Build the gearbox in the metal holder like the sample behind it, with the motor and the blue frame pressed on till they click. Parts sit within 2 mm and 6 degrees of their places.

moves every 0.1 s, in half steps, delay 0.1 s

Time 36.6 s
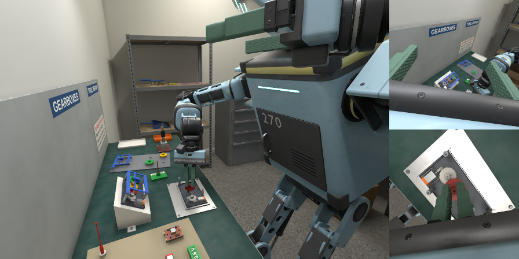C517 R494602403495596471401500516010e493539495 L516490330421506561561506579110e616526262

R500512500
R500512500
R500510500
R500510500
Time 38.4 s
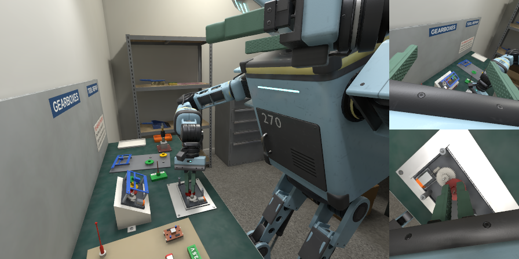C517 R494607403495596471401500516016e494542495 L516490330421506561561506579110e616526262

hold
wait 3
R500478500
R498458505500502500500
R487448530502512499500
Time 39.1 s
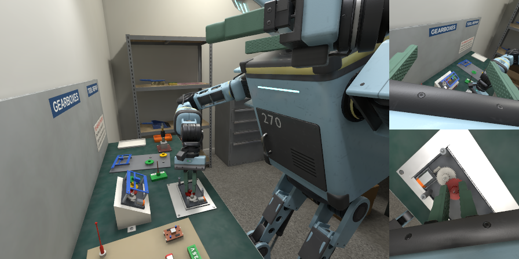C517 R494603403495596471401500517016e493540496 L516490330421506561561506579110e616526262

R479454559504524499500
R468468582506534498500
R463484596505540496500
R460494602503542497500e547472577
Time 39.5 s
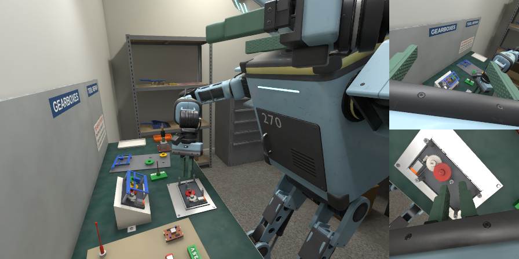C517 R487595420490596475408501539016e499534510 L516490330421506561561506579110e616526262

R460500602504542499503e549472572
R460500602504544501500e554476566
R458500602504544501500e554474561
R460502602503542501500
